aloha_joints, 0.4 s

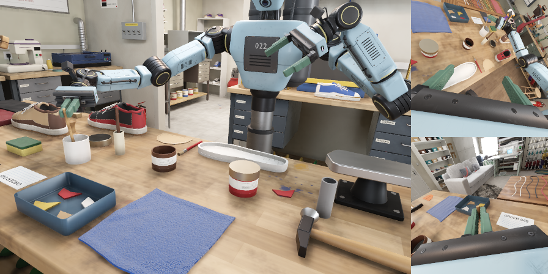R joints 58 27 -23 36 -78 48 -74, 737 -327 160, 79 56 -26, 58 -82 -1, 7. L joints 41 45 -12 137 -95 85 35, 371 142 308, 39 -71 -59, -63 -67 39, 110. Torso joints 344. Camera 1188 357 359, -83 -45 -33, -49 87 3
[0.718, 0.792, -0.215, 2.395, -1.653, 1.478, 0.612, 1.00, 1.014, 0.476, -0.395, 0.625, -1.367, 0.834, -1.283, 0.06, 0.344]

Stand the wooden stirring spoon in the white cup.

[0.719, 0.791, -0.217, 2.393, -1.654, 1.478, 0.611, 1.00, 1.028, 0.455, -0.384, 0.557, -1.354, 0.841, -1.350, 0.00, 0.344]
